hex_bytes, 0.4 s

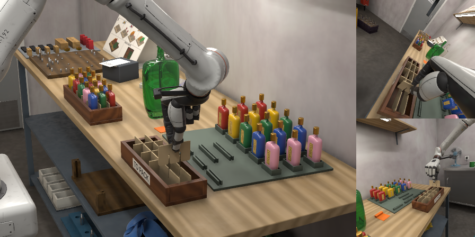R -8 603 1432, -3 99 10, -34 -11 93, 0, tips 22 55 176, 24 74 178, 9 64 89, -14 61 79, -31 60 72. Base. Camera 742, 0 35 94, 100 0 0

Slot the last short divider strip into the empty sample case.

7FD7E69217FD7E9861FFF800800800800800800800800800800800800800800800800800800
